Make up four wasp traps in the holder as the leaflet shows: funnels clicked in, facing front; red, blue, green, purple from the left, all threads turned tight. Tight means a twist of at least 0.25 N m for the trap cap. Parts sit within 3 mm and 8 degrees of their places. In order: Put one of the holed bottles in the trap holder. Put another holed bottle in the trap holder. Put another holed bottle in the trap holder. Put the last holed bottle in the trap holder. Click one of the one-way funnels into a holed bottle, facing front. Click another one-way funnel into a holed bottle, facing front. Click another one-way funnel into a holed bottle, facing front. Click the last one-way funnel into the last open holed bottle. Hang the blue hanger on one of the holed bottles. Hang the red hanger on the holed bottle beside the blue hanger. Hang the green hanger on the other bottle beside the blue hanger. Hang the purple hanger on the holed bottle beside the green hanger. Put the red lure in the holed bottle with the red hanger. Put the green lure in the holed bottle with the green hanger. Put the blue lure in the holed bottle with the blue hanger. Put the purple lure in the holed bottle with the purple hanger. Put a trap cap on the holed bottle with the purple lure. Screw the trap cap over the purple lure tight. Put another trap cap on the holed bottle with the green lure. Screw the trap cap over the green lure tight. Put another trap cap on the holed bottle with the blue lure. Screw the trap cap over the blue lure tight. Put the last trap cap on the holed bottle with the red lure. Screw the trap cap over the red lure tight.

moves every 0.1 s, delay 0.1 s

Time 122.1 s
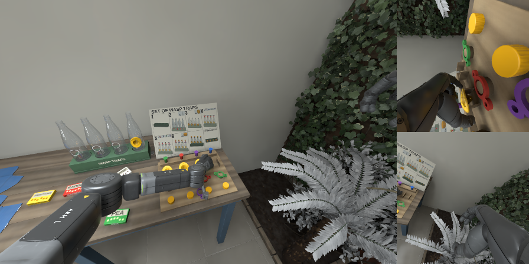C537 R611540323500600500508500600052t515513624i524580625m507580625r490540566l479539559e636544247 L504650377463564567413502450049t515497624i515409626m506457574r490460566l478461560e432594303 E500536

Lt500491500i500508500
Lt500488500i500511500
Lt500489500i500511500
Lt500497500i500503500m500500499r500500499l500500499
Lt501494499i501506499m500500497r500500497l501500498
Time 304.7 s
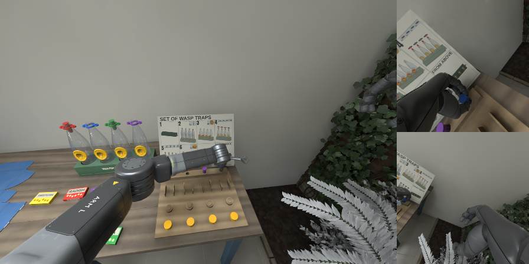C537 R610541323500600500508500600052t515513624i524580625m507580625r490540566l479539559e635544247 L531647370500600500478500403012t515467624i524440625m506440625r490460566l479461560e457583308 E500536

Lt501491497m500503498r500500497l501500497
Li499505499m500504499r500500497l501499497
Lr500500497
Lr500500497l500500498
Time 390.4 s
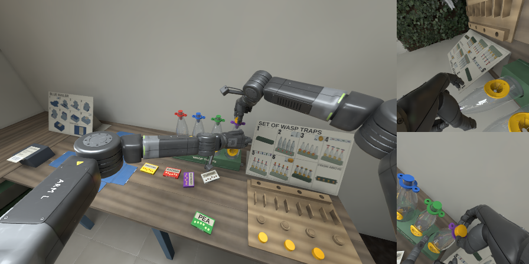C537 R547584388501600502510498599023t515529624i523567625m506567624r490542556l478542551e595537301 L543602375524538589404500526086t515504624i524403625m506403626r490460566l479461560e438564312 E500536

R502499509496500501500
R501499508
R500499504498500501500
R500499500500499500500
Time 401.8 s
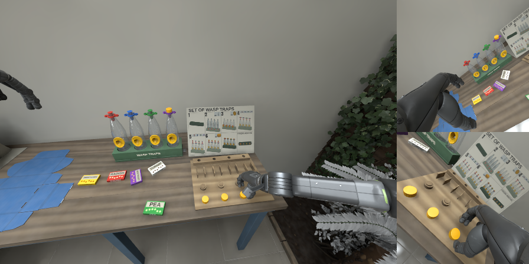C537 R554646337500600500470500595045t515517624i524577625m507577625r490540566l479540559e624566278 L392540322499600500510500400086t515504624i524403625m506403626r490460566l479461560e366547250 E500536

hold
R500508499
R500516499
R500521499
R500519500
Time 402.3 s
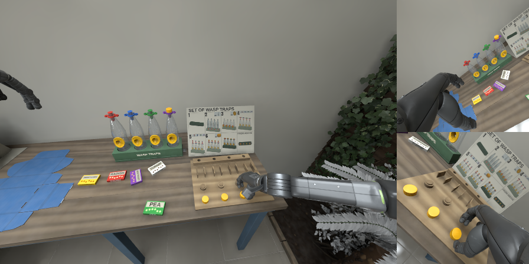C537 R553649337500600500470500595045t515517624i524577625m507577625r490540566l479540559e624567278 L392540322499600500510500400086t515504624i524403625m506403626r490460566l479461560e366547250 E500536

R500513501
R500506500
hold
Rt500503500i500498500m500498500
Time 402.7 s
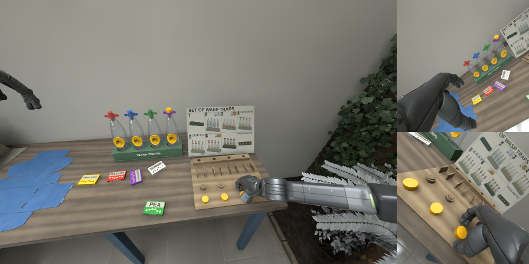C537 R553654337500600500470500595045t515517624i524577625m507577625r490540566l479540559e622570279 L392540322499600500510500401086t515504624i524403625m506403626r490460566l479461560e366547250 E500536

Rt500508500i500492500m500492500
Rt500511500i500489500m500489500
Rt500503500i500499500m500499500
Rt501507499i500498500m500498500r500500498l500500498
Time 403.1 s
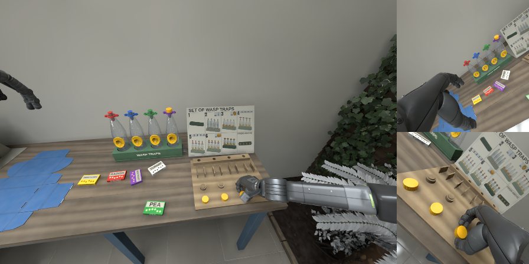C537 R553654337500600500470500595028t515525624i524568625m507568625r490540566l479540559e622570279 L392540322499600500510500400086t515504624i524403625m506403626r490460566l479461560e366547250 E500536

Rt500502500i500497500m500496500r500500501l500499500
Rt500503500m500496500r500500501
Rt500499500i500501500m499500500r500500501l500500501
Rt500506499i500501500m500500499r500500498l500501499
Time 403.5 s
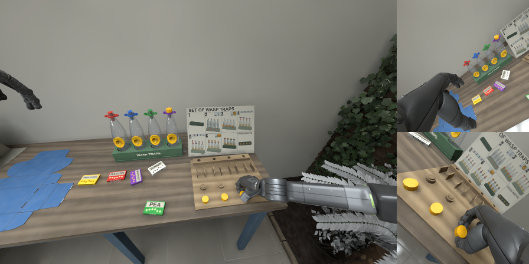C537 R553654337500600500470500595026t515526624i524567625m507568625r490540566l479539559e622570279 L392540322499600500510500400086t515504624i524403625m506403626r490460566l479461560e366547250 E500536

Rt501510498i499497499m500498499r500500497l501500497
Rt500508498m500497499r500500497l501500497
Rt500508498i499495499m500494499r500500497
Rr500500497l501500498
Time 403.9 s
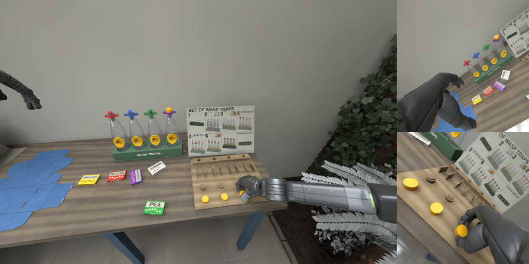C537 R553654337500600500470500595024t515529624i523568625m506569625r490540563l479539556e622570279 L392540322499600500510500400086t515504624i524403625m506403626r490460566l479461560e366547250 E500536

Rt500504499i500497499m500496499r500500497l500500498
Rr500500497l500500498
Rt500505499l500501498
R500491500500499501500i500498500r500501498
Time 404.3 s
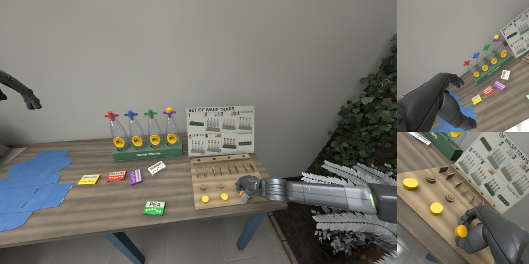C537 R553654337500600500470500595025t515528624i524567625m506568625r490540560l479539554e622570279 L392540322499600500510500400086t515504624i524403625m506403626r490460566l479461560e366547250 E500536

R500477501
R499462508500497500500e504477500
R497452517500494500500r500501499l500501499e500470505
R494448525500491500500e496465510
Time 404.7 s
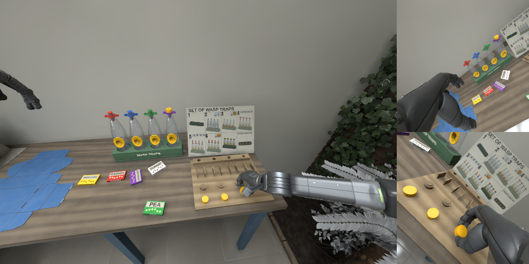C537 R553645339500600500467500594025t515528624i524567625m506568625r490541559l479540553e624566278 L392540322499600500510500400086t515504624i524403625m506403626r490460566l479461560e366547250 E500536

R492446529500490500500t501507499i499497500r499501499
R492446531500490500500r499501499
R491445532500490500500i500496499m500496499
R492446531500490500500t500507498i500496499r500501499
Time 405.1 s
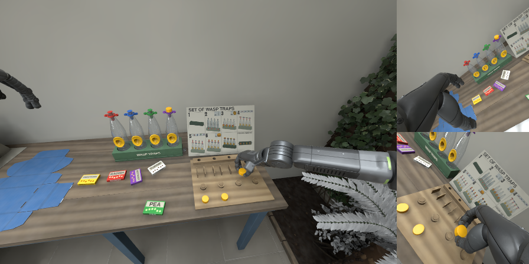C537 R550624350500600500455500589024t516528624i523567626m506568625r490542557l479541552e622553282 L392540322499600500510500401086t515504624i524403625m506403626r490460566l479461560e367547250 E500536

R492445531500490500500l500500499
R492445530500490500500
R491445530500490500500e482481515
R491446530500489500500e481483515
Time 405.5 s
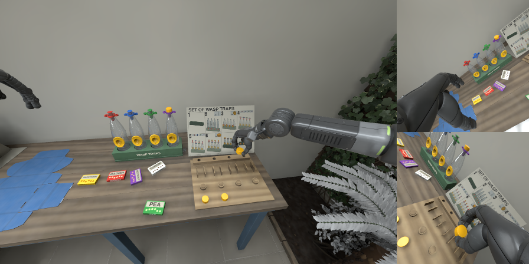C537 R546604362500600500444500583024t515528624i524566625m506568625r490542557l478541551e617545287 L392540322499600500510500400086t515504624i524403625m506403626r490460566l479461560e366547251 E500536

R492446531500489501500e477484518
R492447530500490500500
R492445530500490500500t501508498
R493456523501492500500t501509498m500495498
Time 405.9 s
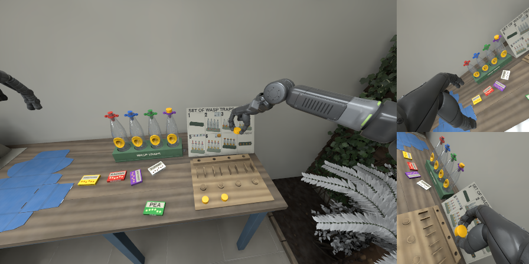C537 R543584374500600500433500574024t515528624i524566625m506568625r490542557l478541551e608540293 L392541322499600500510500400086t515504624i524403625m506403626r490460566l479461560e366547250 E500536

R497475513i499496499
Rr500501499
R502499499500500500500l500501500
hold
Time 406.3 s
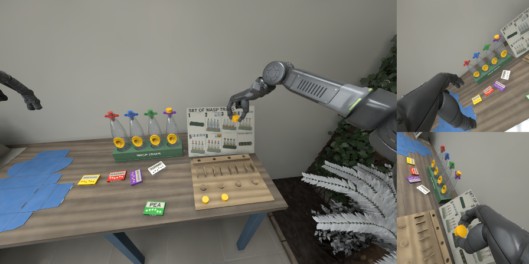C537 R541576379500600500429500571024t516528624i524566625m507567625r490543556l478541551e601537298 L392541322499600500510500401086t515504624i524403625m506403626r490460566l479461560e367547250 E500536

hold
hold
R501499499
hold
R503499498
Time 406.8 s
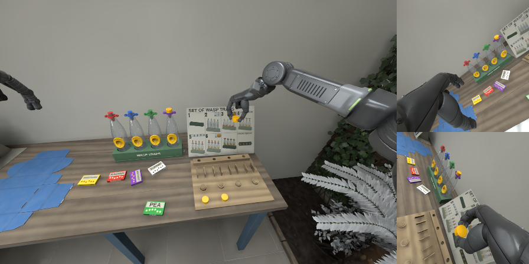C537 R541576379500600500429500571024t516528624i524566625m507567625r490543556l478542551e601537298 L392541322499600500510500400086t515504624i524403625m506403626r490460566l479461560e367547250 E500536

hold
hold
hold
B501501501
B504506509
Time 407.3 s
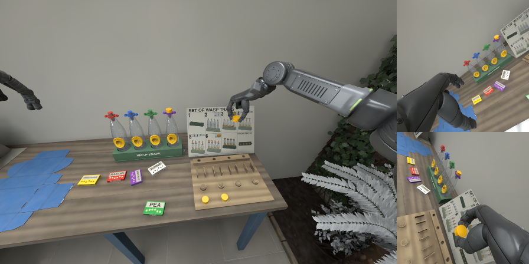C537 R542576378500600500429500571024t516528624i524566625m507567625r490543556l478542551e601537298 L392541322499600500510500400086t515504624i524403625m506403626r490460566l479461560e366547250 E500536

B510517524
B516529541
B521539555
B524547565
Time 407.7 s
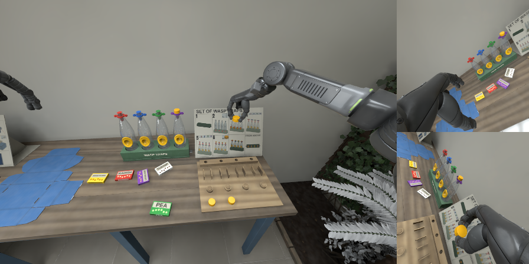C537 R541576379499600500429499571024t516528624i524566625m507567625r490543556l478542551e599537299 L391539322498600500510500400086t515504624i524403625m506403626r490460566l479461560e364547251 E500536

B526550570
B526550570
B525547566
B521540556
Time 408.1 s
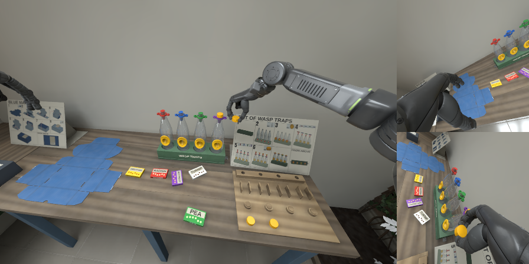C537 R542576378500600500429500571024t516528624i524566625m507567625r490543556l478542551e602537297 L392541322500600499510499401086t515504624i524403625m506403626r490460566l479461560e367547249 E500536

B516530543
B510518527
hold
hold
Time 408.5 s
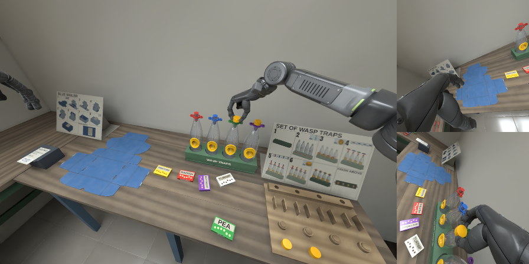C537 R543576378500600500429500571024t516528624i524566625m507567625r490543556l478542551e604537296 L393541321500600500510500401086t515504624i524403625m506403626r490460566l479461560e369547249 E500536

hold
hold
hold
hold
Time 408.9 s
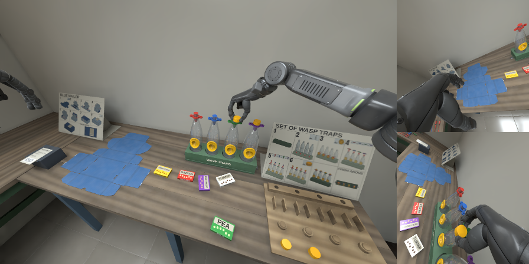C537 R542576378499600500429499571024t516528624i524566625m507567625r490543556l478542551e600537298 L392540322499600500510500400086t515504624i524403625m506403626r490460566l479461560e365547251 E500536

hold
hold
hold
R506484511 L522506504504506503500
